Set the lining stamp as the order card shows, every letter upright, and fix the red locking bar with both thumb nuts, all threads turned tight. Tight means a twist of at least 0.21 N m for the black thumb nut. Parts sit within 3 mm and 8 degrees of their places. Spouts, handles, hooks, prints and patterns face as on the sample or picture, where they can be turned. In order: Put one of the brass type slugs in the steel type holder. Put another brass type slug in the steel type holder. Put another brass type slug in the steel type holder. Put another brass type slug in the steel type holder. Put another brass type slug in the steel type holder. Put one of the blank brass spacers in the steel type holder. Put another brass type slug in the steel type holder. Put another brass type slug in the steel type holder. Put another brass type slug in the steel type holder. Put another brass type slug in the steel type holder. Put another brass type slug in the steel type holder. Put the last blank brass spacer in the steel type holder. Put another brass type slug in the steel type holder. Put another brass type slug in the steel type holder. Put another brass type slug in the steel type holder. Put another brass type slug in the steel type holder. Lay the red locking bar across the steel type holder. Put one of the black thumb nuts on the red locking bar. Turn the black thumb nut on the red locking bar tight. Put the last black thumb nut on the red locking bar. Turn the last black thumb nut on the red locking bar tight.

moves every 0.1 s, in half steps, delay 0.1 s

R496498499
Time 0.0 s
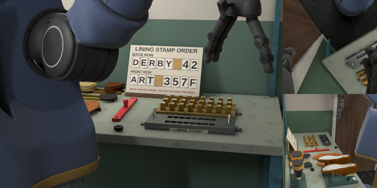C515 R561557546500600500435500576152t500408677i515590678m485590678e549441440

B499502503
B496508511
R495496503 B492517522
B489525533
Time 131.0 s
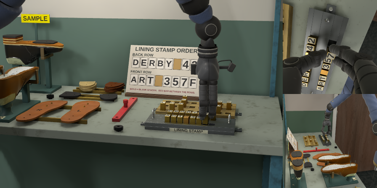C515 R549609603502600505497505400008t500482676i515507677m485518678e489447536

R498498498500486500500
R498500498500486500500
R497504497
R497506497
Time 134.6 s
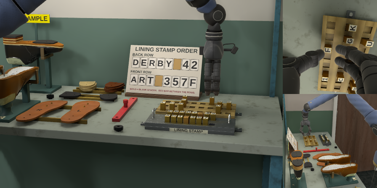C515 R563606665500600499483499401023t500476677i515522678m485523678e497465586

R500526500
R498522498
R498514498
hold
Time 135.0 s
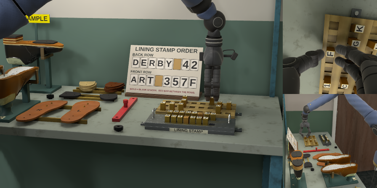C515 R563612666500600500483500401023t500476677i515522678m485523678e499468586

hold
hold
R497496497
Rt500505500i500496500m500495500
R498498500500492500500
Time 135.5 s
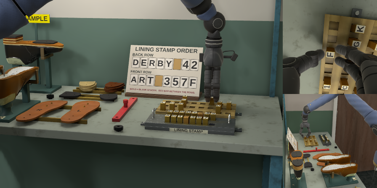C515 R563612665500600500483500401023t500476677i515522678m485523678e499468586

R500500500500486500500t500505500m500495500
R498500500500484500500t500504500i500496500m500495500
R498498498500486500500t500501499i500501500m500499499
Rt500504499i500498500m500497499
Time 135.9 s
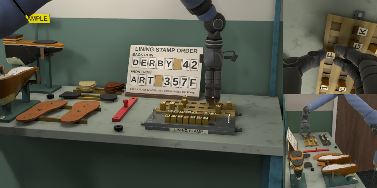C515 R563613666500600500493500400014t500481677i515518678m485518678e498468588

Rt500506497i500497499m500496498
hold
Rt500506498i500497499m500494499
Ri500497499m500494498
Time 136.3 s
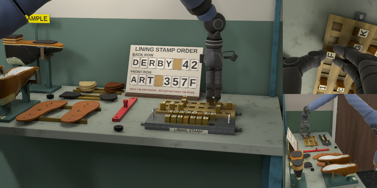C515 R563613665500600499494499400012t500483676i515517678m485518678e498468588

R496492499
R498486500
R498472500
R497456497
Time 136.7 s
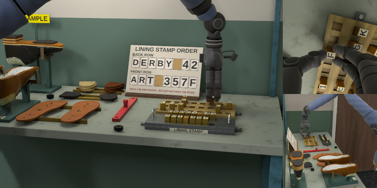C515 R563611666500600500494500400012t500483676i515516677m485518678e497467588

R494450482502498500500
R493454457
R491468430
R490484410500498498500
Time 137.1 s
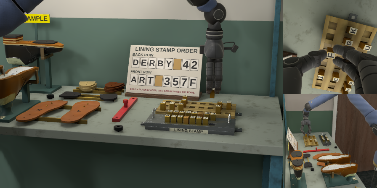C515 R562602660500600501495501400012t500483676i515516677m485518678e495459578

R488496399502498498500
R486496398502498500500
R488496399500498500500e496482436
R487496401500498500500e493482441
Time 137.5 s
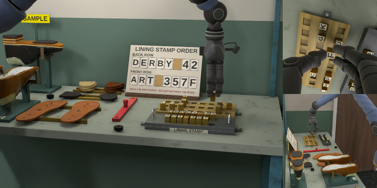C515 R559602638501600503497503400012t500483676i515516677m485518678e494453559

R485496400500498500500
R487494401502498500500
R489496403502498500500
R490496410500498500500
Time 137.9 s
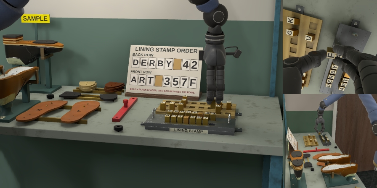C515 R557602616501600505498505400012t500483676i515516677m485518678e490448542

R491498428
R493502449500498500500
R492512472
R494522488
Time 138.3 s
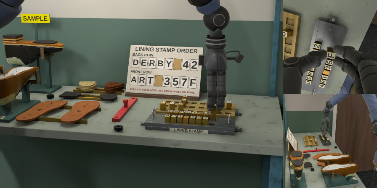C515 R555603603501600505500505400012t500483676i515516677m485518678e488446535

R497524497498500500500
R496520499
R496510499
R497502497
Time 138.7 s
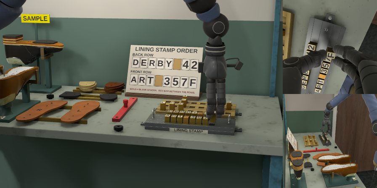C515 R554608602501600504500504400012t500483676i515516677m485518678e490449536

R498498498
hold
hold
hold
R496496499500504500500
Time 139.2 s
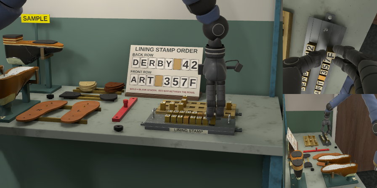C515 R554609602501600504500504400012t500483676i515516677m485518678e490449537

R496498499502510500500
R496502499502510500500
R494504499500506500500
R494506499
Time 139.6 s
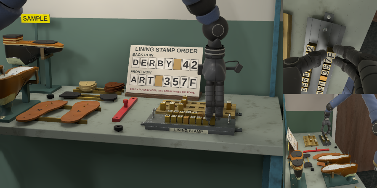C515 R554610602501600505494505400012t500483676i515516677m485518678e491450535

R496506499
R498506498
R498508498
R498506500
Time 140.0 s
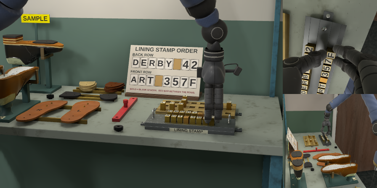C515 R554612602501600505494505400012t500483676i515516677m485518678e492451536

hold
hold
Rt500503499i500499500m500495499
R498498498500498500500t500501500i500499500m500499500
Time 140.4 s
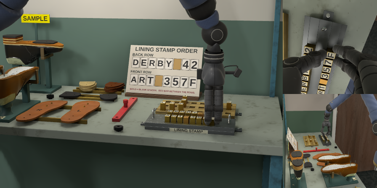C515 R554613602501600505494505400012t500483676i515515677m485518678e493452536

Rt500499500i500501500m500501500
R498496498500500500500t500498500i500503500m500502500
R498490498496502501500t500497500i500504500m500504500
R498480500492502500500t500497500i500504500
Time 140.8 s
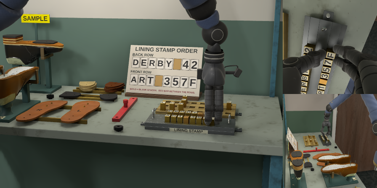C515 R554612602500600503494503400016t500480677i515518677m485520678e492451537

R498466500498500500500
R491456502504500499500t500498500i500502500
R466460523504504499500
R438472550502510500500i500502501
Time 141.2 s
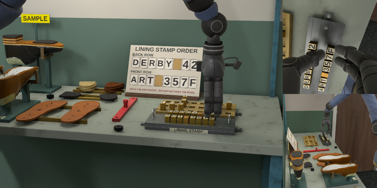C515 R551605605501600504492504400021t500477677i515520677m485522678e489447536

R424484567500512500500t500499500
R419492568498512502500
R417494568498510502500i500501500
R420494566500510502500e506504538
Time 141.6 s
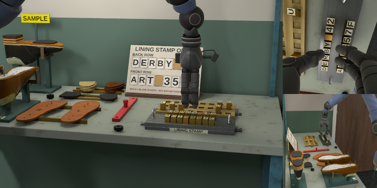C515 R534603620501600502484502401023t500477677i515522678m485522678e488446541

R418496566500512502500
R418496566500512502500
R419498568500512502500
R417498568500512502500
